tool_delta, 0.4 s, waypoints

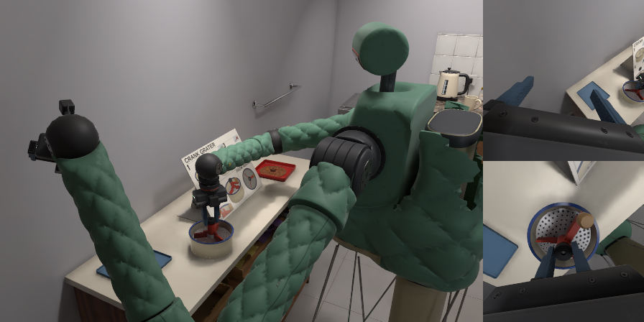R -111 723 1161, 0 100 0, 91 0 42, 31. L -402 338 798, -47 51 72, 88 35 33, 110. Camera 834, 0 39 92, 100 0 0

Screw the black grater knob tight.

R500501499500500517489 L500500500500500500500
